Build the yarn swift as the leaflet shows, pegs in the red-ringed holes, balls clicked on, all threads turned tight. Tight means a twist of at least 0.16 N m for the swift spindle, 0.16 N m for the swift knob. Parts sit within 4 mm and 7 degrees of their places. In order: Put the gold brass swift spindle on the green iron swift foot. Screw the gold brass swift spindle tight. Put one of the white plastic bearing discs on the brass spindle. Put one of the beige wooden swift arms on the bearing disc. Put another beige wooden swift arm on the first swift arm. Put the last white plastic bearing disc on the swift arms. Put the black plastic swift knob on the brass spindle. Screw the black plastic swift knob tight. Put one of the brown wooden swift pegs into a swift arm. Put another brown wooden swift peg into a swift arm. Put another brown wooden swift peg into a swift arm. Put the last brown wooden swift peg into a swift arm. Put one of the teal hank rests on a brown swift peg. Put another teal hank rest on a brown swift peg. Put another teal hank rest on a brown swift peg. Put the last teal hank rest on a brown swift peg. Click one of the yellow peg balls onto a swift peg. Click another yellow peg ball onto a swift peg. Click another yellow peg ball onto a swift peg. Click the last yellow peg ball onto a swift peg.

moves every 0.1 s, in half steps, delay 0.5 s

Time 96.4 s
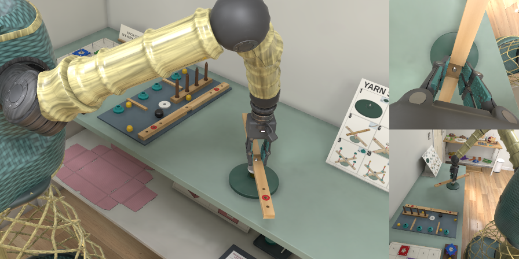C537 R554750555500600500400500494030e523604480

R498508502
R500508502
R500508502
R500508502
R498508502
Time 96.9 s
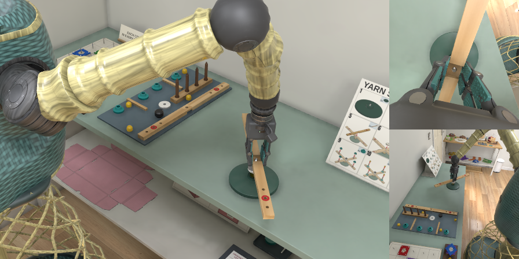C537 R554751555500600500400500494030e523604480

R498508502
R498510502
R500510502
R500508502
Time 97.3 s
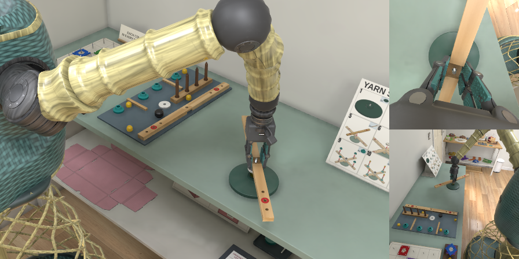C537 R554753555500600500400500494030e524605481

R500508502
R500510502
R500498502
hold
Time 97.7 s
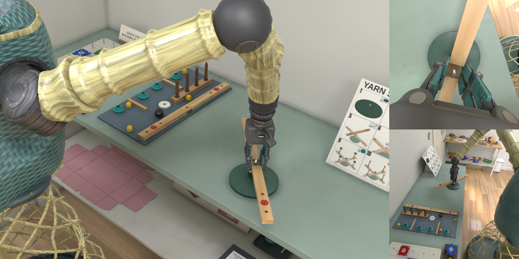C537 R553755555500600500400500495030e525606483

hold
hold
hold
hold
